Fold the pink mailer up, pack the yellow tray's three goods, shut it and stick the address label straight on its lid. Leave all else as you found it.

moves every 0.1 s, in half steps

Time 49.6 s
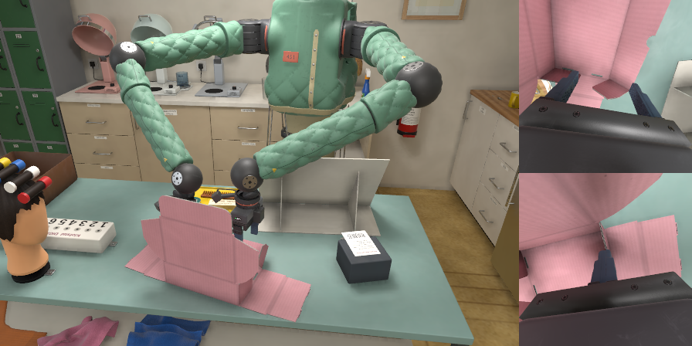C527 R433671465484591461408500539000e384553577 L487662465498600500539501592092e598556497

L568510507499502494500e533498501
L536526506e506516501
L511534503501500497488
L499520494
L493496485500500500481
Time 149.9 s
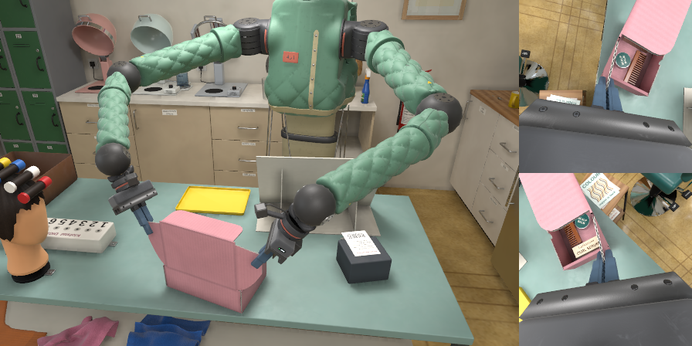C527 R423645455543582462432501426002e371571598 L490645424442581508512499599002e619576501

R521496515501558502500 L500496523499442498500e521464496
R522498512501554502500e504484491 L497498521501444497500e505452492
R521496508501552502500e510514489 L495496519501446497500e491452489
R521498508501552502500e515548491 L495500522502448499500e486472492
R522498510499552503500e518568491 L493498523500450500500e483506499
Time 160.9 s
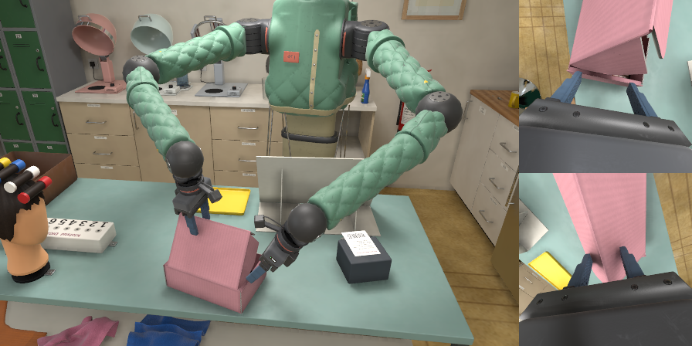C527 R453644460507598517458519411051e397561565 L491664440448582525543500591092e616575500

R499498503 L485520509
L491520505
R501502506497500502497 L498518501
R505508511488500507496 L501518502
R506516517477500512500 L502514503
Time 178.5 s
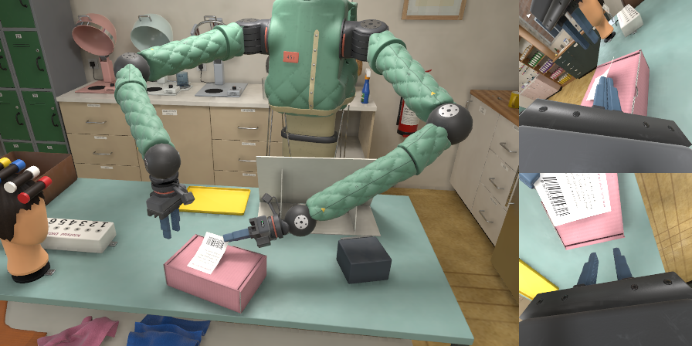C527 R435651459500600501458500409028e388561573 L468658463403523492512576564000e628586505

R579510472 L503516505
R578514473 L503514505
R567516475e566522447 L502506503
R558520480498502501500 L500502504
R538530489
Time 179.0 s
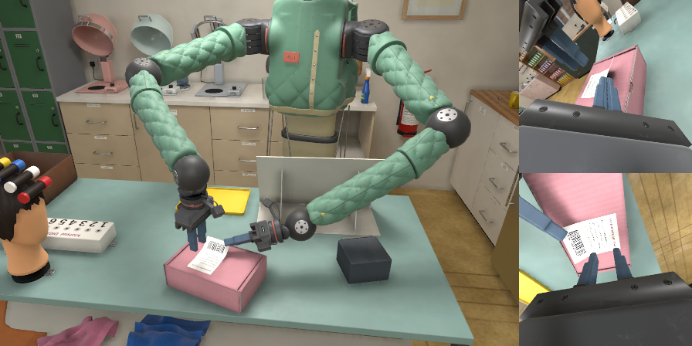C527 R454655452499600500456500410028e400564563 L468661464403522492512576564000e628588506

R515536498500500500500
R501524502
hold
hold
hold
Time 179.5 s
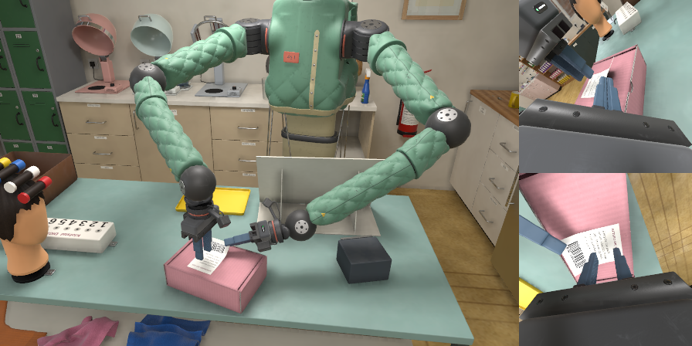C527 R456661451499600501456500410028e403567561 L469661464403522492512576564000e628588506

hold
R502498503 L500498504
R504498502 L499498506
hold
hold
hold
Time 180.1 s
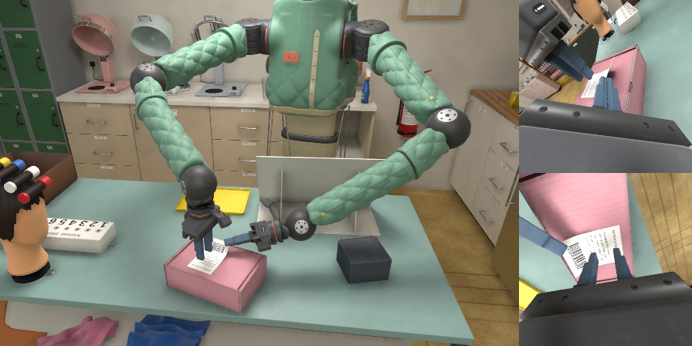C527 R456661451499600501456500410028e403567561 L468661464403522492512576564000e628588506

R499508503
R500520504
R500524504
R499520503
R499516503
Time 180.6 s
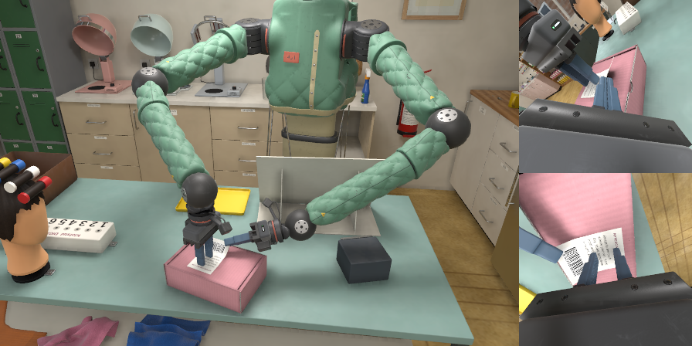C527 R456666451499600501457500410028e404570561 L468661464403522492512576564000e628588506

R499512503
R499508503
R499510503
R498512504
R498512504
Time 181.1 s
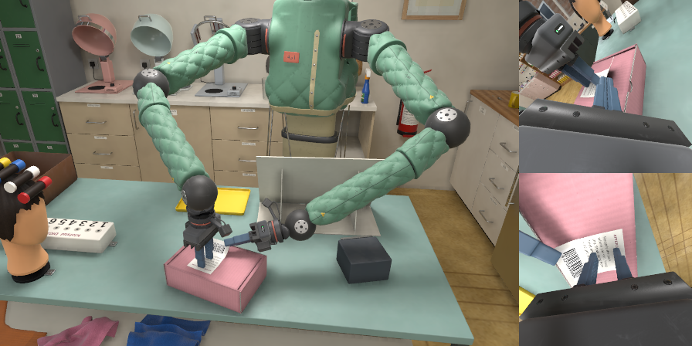C527 R456668451500600501457501410028e405572561 L468662464403523492513575565000e628588506

hold
R499512503
hold
hold
L498492504498500501510
L499492506
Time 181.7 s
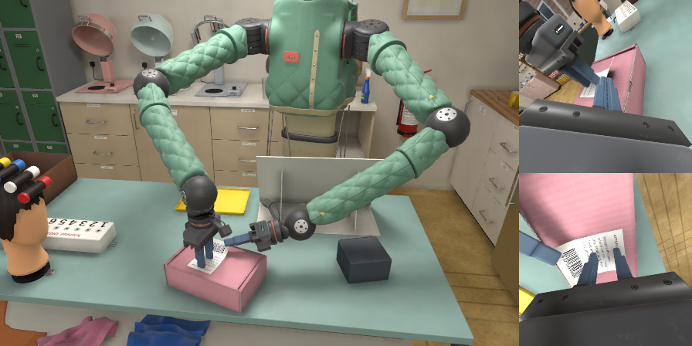C527 R456668451500600501457501410029e405572561 L468662464403524492513575565000e627588506

L506490513
L514492522
L522492524e508498502
L524488520501500502503
L535478504
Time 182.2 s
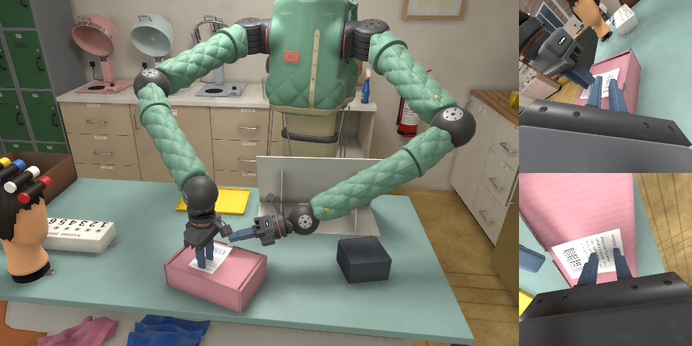C527 R456668451499600500457500410028e405572561 L472659468403523492512576564013e633588507

L545468489500500500504
R498500504 L554456476
R498492508 L559452473500500500505
R502484515 L562448471
R509478525e502494496 L560448472e517428489
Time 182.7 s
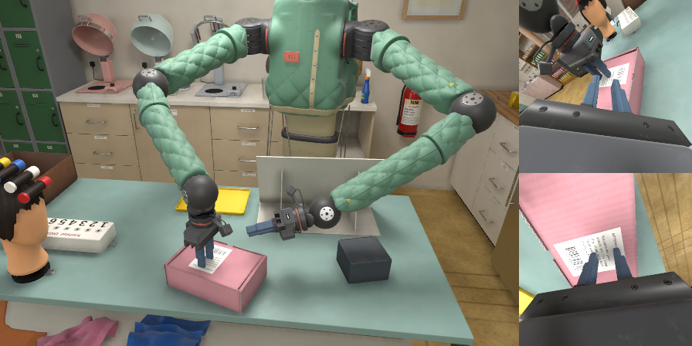C527 R457667452499600501457500410028e404571562 L486649462403523491512576564022e644576507

R518478541e496492500 L548454479e509438492
R522486550e493502507 L537466487
R516498542e501512502 L517484497
R510510527 L503494498500502500503
R505512511
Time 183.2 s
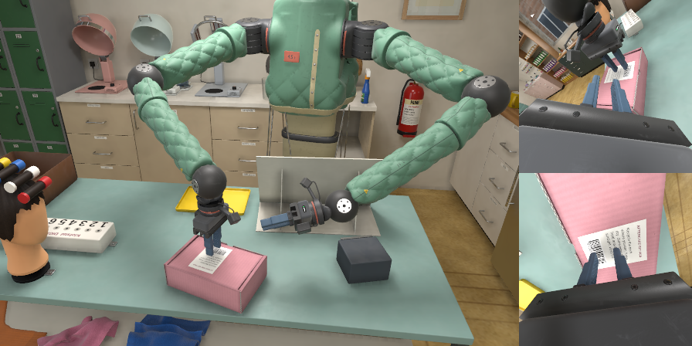C527 R461666461499600500456500410028e399569565 L495642458403522492512576564025e649566507

R500514504 L498500501500500500500
R499510503
R499508506
R499504506
R499506506
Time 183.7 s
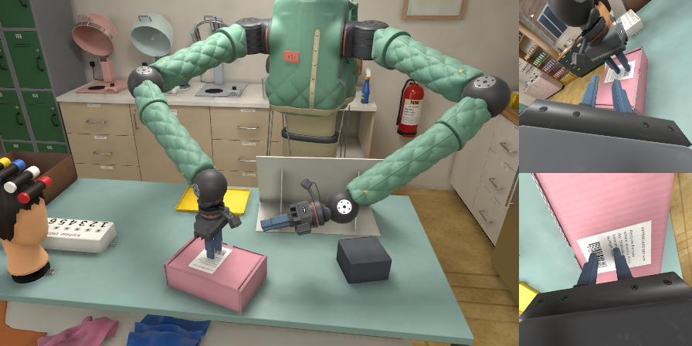C527 R461668461499600500456500410028e399570565 L495643458403522492512576564025e649566507

R499506506497500502500
R499506506495500503500
R499506506493500504500
R499504506491500505500
hold
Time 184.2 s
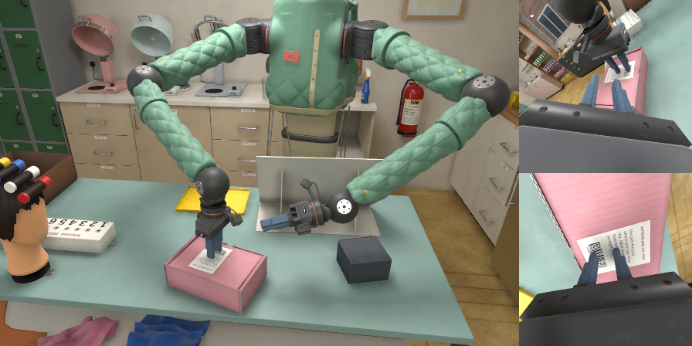C527 R461668461496600494456493410028e398570566 L495643458403522492512576564025e649566507

R499504506498500501500
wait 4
L498496504
hold
hold
hold
R499492506503500498500 L504488500500500500510
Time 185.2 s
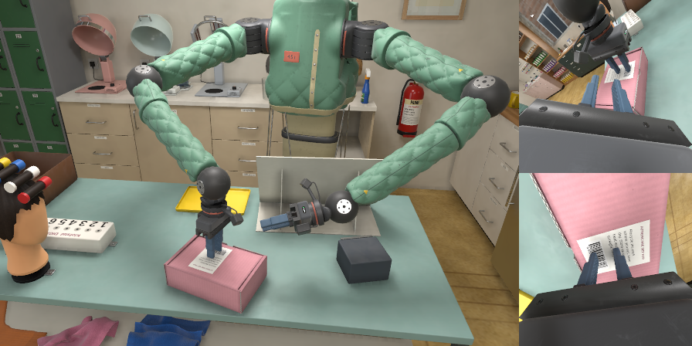C527 R461668462496600494457493410028e398570566 L494643458403522492512576564025e649566507

R497478507508500497506 L512478493500500500532
R486456511510500496500e506488491 L522466486
R474440519509500495522e490478504 L530458484500500500535
R451436535e469474522 L532452483
R432440549502500499538 L530454484499500498512
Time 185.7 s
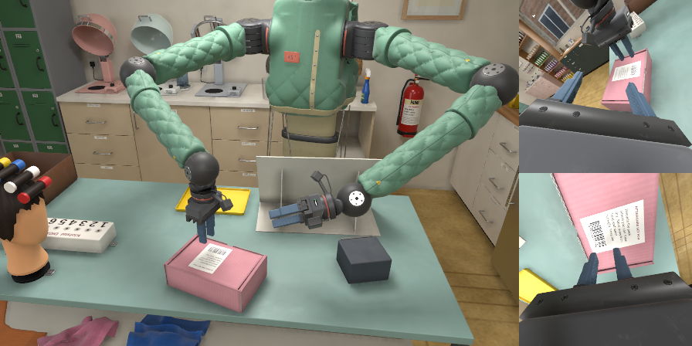C527 R454657466499600500456499410028e392564570 L501634453403522492512575565089e653558508

R420440554 L522460486
R420442554502500499540 L517472489
R421442551502500499540e455474549 L509486495
R427446550500500500530
R441454541
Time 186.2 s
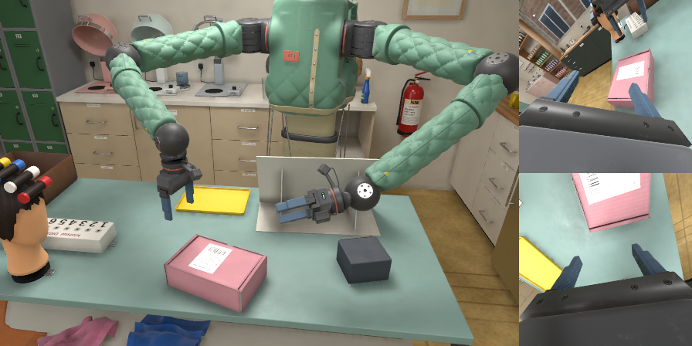C527 R434642480499600500456499410090e376555586 L505629451403523492512576564090e655552508

R456466532
R476480517 L499496503
hold
hold
hold
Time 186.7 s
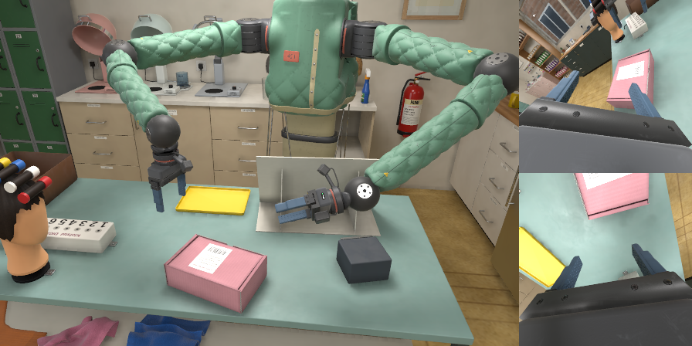C527 R430639482499600500456500410090e372553592 L504629451403523492512576564090e655552508

hold
hold
R500496504 L502496503
L502498503
L502498503
hold
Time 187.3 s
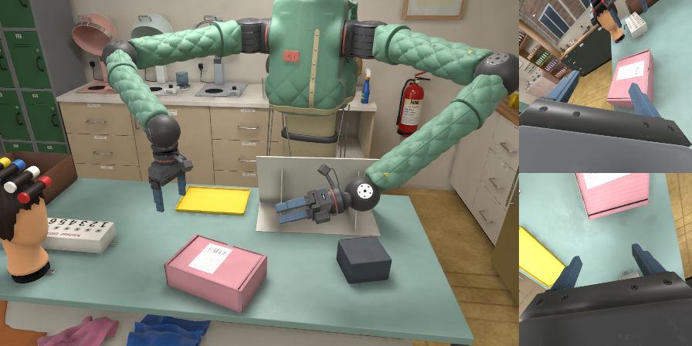C527 R430639483499600500456500410090e372553592 L505629451403523492512576564090e655552508

hold
hold
hold
hold
hold
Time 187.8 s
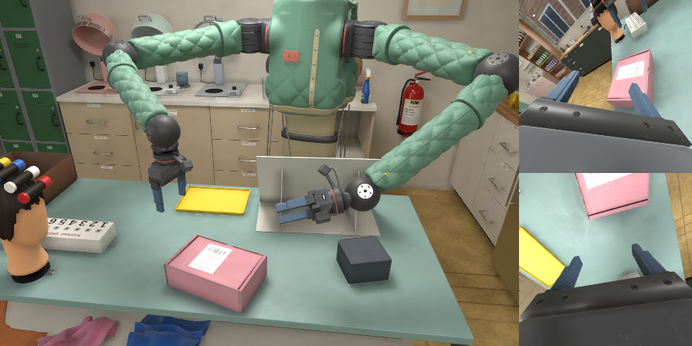C527 R430639482499600500456500410090e372553592 L505629451403523492512576564090e655552508

hold
hold
hold
hold
hold
